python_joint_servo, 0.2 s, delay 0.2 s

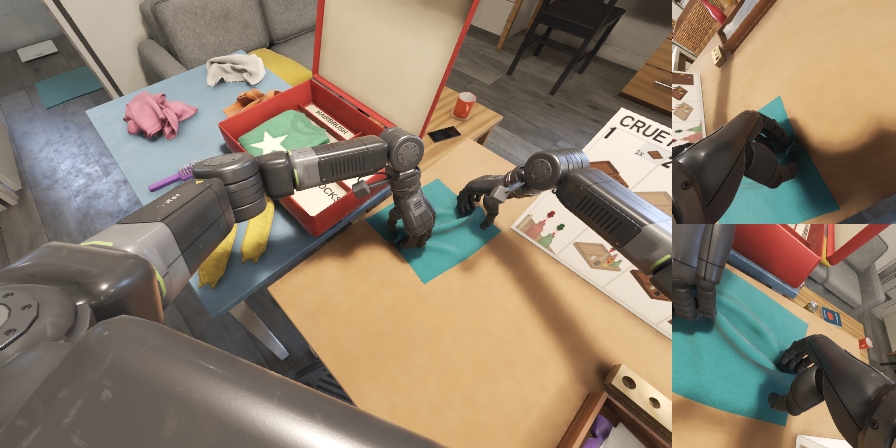R joints 68 29 -79 66 79 -55 -14, 573 -143 22, -15 -12 -98, 66 73 -19, 48, tips 15 15 125, 21 78 126, 4 77 125, -13 77 122, -28 79 109. L joints 63 15 -74 71 85 -79 -75, 464 15 21, 13 16 -98, 54 82 20, 30, tips 15 -24 124, 21 -69 126, 4 -69 125, -13 -70 122, -27 -71 109. Torso joints 291. Base. Head 20 54. Camera 82 24 608, 51 20 -84, 34 -94 -2
right.servo_j([1.186, 0.511, -1.375, 1.155, 1.374, -0.968, -0.240])
right.gripper.move(0.048)
right.move_thumb(0.015, 0.015, 0.125)
right.move_index(0.021, 0.078, 0.126)
right.move_middle(0.004, 0.077, 0.125)
right.move_ring(-0.013, 0.077, 0.122)
right.move_little(-0.028, 0.079, 0.109)
left.servo_j([1.101, 0.263, -1.287, 1.233, 1.478, -1.372, -1.303])
left.gripper.move(0.030)
left.move_thumb(0.015, -0.024, 0.124)
left.move_index(0.021, -0.069, 0.126)
left.move_middle(0.004, -0.069, 0.125)
left.move_ring(-0.013, -0.070, 0.122)
left.move_little(-0.027, -0.071, 0.109)
torso.move(0.291)
base.move(0.000, 0.000, 0.000)
head.move(0.351, 0.948)

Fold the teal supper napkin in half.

right.servo_j([1.123, 0.563, -1.329, 1.209, 1.380, -0.835, -0.277])
right.gripper.move(0.034)
right.move_thumb(0.015, 0.022, 0.125)
right.move_index(0.021, 0.069, 0.126)
right.move_middle(0.004, 0.070, 0.125)
right.move_ring(-0.013, 0.070, 0.122)
right.move_little(-0.028, 0.072, 0.109)
left.servo_j([1.069, 0.270, -1.234, 1.177, 1.565, -1.379, -1.405])
left.gripper.move(0.025)
left.move_thumb(0.015, -0.028, 0.124)
left.move_index(0.021, -0.067, 0.125)
left.move_middle(0.004, -0.068, 0.125)
left.move_ring(-0.013, -0.066, 0.122)
left.move_little(-0.027, -0.068, 0.109)
head.move(0.348, 0.948)
